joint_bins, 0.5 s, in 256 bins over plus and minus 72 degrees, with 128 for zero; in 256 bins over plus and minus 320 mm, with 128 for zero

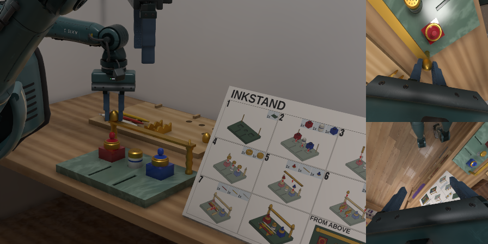R joints 147 33 -105 102 -41 98 -114, 332 -117 401, 0 0 -100, 0 100 0, 110. L joints 48 96 -51 124 -88 85 -68, 316 407 112, 0 -1 -100, -99 14 0, 24. Torso joints 371. Base. Camera 213 -1132 613, 17 93 -32, 98 -17 3

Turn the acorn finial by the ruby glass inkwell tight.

128 128 128 128 128 128 128 255 126 128 130 128 127 127 54 33 128 128 128 128
